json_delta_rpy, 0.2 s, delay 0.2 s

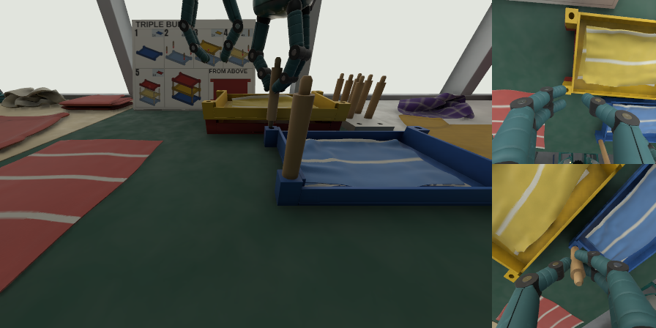R 499 -48 115, -3 1 -100, -70 -71 2, 6, tips 0 -11 144, 12 9 146, -12 14 146. L 582 64 159, 0 0 -100, 0 -100 0, 22, tips 0 20 145, 12 -19 146, -12 -19 146. Base. Head 0 32. Camera 187 0 145, 85 0 -53, 0 -100 0

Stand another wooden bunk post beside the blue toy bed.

{"right": {"position": {"x": 0.1, "y": -0.2, "z": -5.7}, "grip": 0.00}, "left": {"grip": 0.17}}
